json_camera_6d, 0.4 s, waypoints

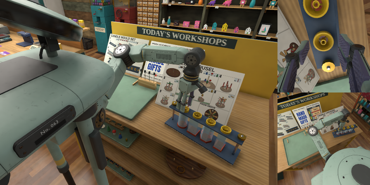R 229 60 794, 1 83 56, -81 33 -47, 54. Base. Camera 652, -2 -83 -56
{"arm": {"position": [0.229, 0.060, 0.794], "rotation": [0.580, 0.455, -0.676, -0.815, 0.334, -0.474], "gripper": 0.054}, "base": [0.000, 0.000, 0.000]}

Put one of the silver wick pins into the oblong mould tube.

{"arm": {"position": [0.130, -0.028, 0.852], "rotation": [0.649, 0.420, -0.634, -0.760, 0.371, -0.533], "gripper": 0.054}, "base": [0.000, 0.000, 0.000]}
